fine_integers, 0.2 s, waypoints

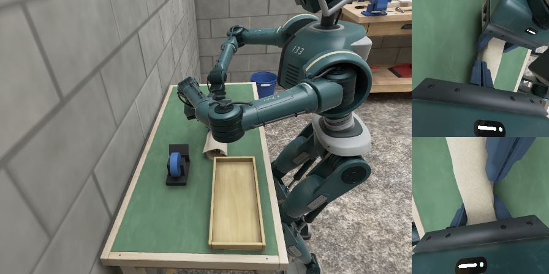R 387 -41 821, 0 43 -90, 100 -1 0, 52. L 423 3 871, -25 -32 -91, -97 1 26, 2. Base. Camera 319 936 1467, 10 -81 -57, -99 -8 -7
38673,-4140,82122,-19852,-19591,-4526,5234,42310,304,87106,19564,-19008,638,162,0,0,0

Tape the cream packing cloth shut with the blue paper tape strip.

38673,-4137,82043,-19865,-19604,-4512,4987,41533,328,87146,19941,-20126,2417,471,12,-1,0
